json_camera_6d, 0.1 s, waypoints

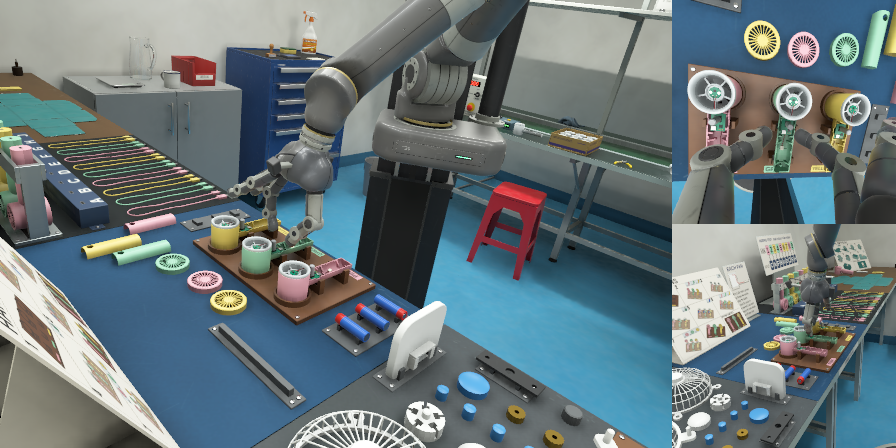R -102 7 925, -36 85 39, -71 -52 47, 29, tips 0 -28 176, 30 124 158, 0 24 178, -30 124 157. Base. Camera 502, 12 -90 -42
{"arm": {"position": [-0.102, 0.007, 0.925], "rotation": [-0.600, 0.111, -0.792, -0.715, -0.520, 0.468], "gripper": 0.029, "thumb": [0.000, -0.028, 0.176], "index": [0.030, 0.124, 0.158], "middle": [0.000, 0.024, 0.178], "ring": [-0.030, 0.124, 0.157]}, "base": [0.000, 0.000, 0.000]}

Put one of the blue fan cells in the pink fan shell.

{"arm": {"position": [-0.061, 0.021, 0.874], "rotation": [-0.258, 0.332, -0.907, -0.920, -0.371, 0.126], "gripper": 0.027, "thumb": [0.000, -0.027, 0.176], "index": [0.030, 0.126, 0.156], "middle": [0.000, 0.025, 0.178], "ring": [-0.030, 0.125, 0.157]}, "base": [0.000, 0.000, -0.001]}
